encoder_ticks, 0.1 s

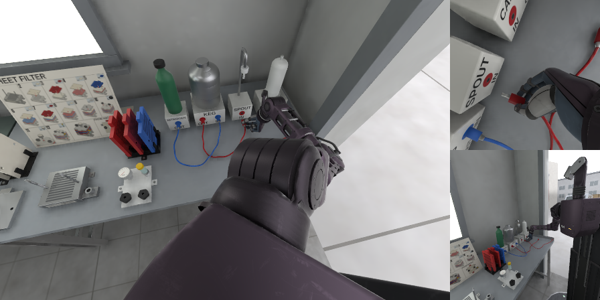R joints -33 37 47 86 60 -68 115, 253 -557 872, 81 21 -55, -45 -36 -81, 11, tips 13 26 104, 21 49 106, 4 49 105, -9 36 47, -18 35 43. Torso joints 775. Base. Head -61 59. Camera 83 -63 1481, 26 -45 -85, -87 -49 0
1676,2472,2581,3024,2728,1272,3354,11,13,26,104,21,49,106,4,49,105,-9,36,47,-18,35,43,775,0,0,2048,1359,2714

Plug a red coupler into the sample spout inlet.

1694,2483,2582,2976,2739,1270,3352,0,15,43,98,18,37,101,5,43,102,-9,36,47,-18,35,43,775,0,0,2048,1360,2714
